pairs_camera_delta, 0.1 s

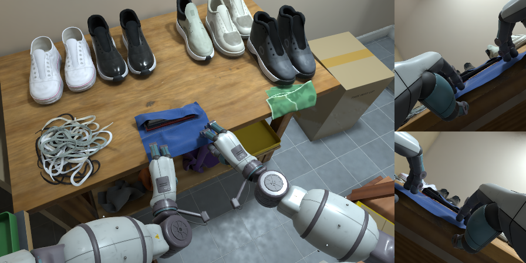R 38 31 871, -46 -16 87, -36 -86 -35, 32, tips 21 32 153, 30 85 155, 6 85 154. L -110 86 832, -21 -26 94, 16 94 30, 29, tips 22 -35 153, 30 -84 155, 6 -85 154. Base. Camera 1495, 1 -56 -83

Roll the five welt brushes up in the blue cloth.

R: position x=+0 y=+0 z=+0 rotation rx=-0.1 ry=+0.0 rz=+0.0 grip=-5 thumb thumb_x=+0 thumb_y=+2 thumb_z=+0 index index_x=+0 index_y=-3 index_z=+0 middle middle_x=+0 middle_y=-3 middle_z=+0 | L: position x=+0 y=+1 z=+0 rotation rx=-0.2 ry=+0.1 rz=-0.1 grip=-5 thumb thumb_x=+0 thumb_y=-4 thumb_z=-1 index index_x=-1 index_y=+6 index_z=-2 middle middle_x=+0 middle_y=+3 middle_z=-1 | base forward=+0 left=+0 turn_left=+0.0
